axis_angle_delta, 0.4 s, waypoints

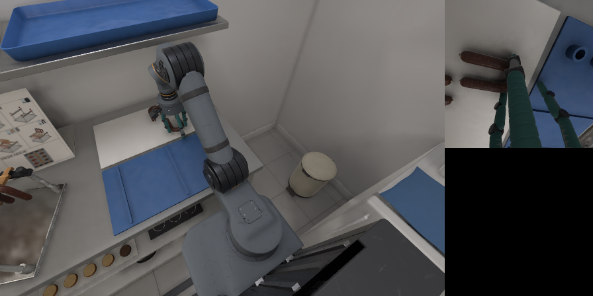R 607 22 22, -3 0 -100, -50 -87 1, 82. Base. Camera 4 132 667, 51 -30 -81, -50 -87 0

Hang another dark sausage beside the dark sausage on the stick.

position: 0.0 0.0 0.0; rotation: -0.12 0.62 0.78 0.2; gripper: 7.0
base: 0.0 0.0 0.0
